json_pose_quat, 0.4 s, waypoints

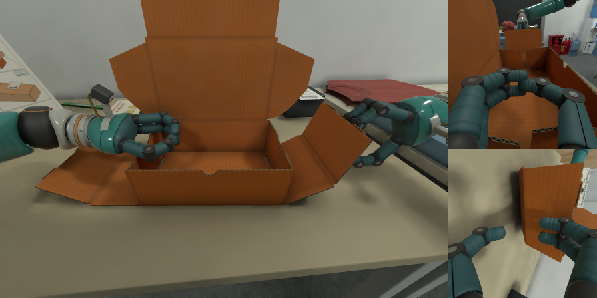R 476 -230 70, -1 89 -45, -1 45 89, 43, tips 0 -31 130, 12 30 131, -12 29 131. L 476 79 89, 2 -100 -9, -99 -1 -11, 0, tips 0 3 126, 12 -1 129, -12 -1 129. Base. Head 0 35. Camera 194 0 259, 82 0 -57, 0 -100 0
{"right": {"position": [0.476, -0.230, 0.070], "rotation": [0.003, 0.006, -0.851, -0.525], "gripper": 0.043, "thumb": [0.000, -0.031, 0.130], "index": [0.012, 0.030, 0.131], "middle": [-0.012, 0.029, 0.131]}, "left": {"position": [0.476, 0.079, 0.089], "rotation": [0.446, 0.497, -0.546, 0.506], "gripper": 0.000, "thumb": [0.000, 0.003, 0.126], "index": [0.012, -0.001, 0.129], "middle": [-0.012, -0.001, 0.129]}, "base": [0.000, 0.000, 0.000], "head": [0.001, 0.609]}

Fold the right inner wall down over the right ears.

{"right": {"position": [0.476, -0.218, 0.070], "rotation": [0.004, 0.006, -0.851, -0.525], "gripper": 0.044, "thumb": [0.000, -0.031, 0.129], "middle": [-0.012, 0.030, 0.131]}, "left": {"position": [0.476, 0.079, 0.080], "rotation": [0.458, 0.494, -0.537, 0.508], "thumb": [0.000, -0.004, 0.122], "index": [0.012, 0.005, 0.124], "middle": [-0.012, 0.006, 0.124]}}
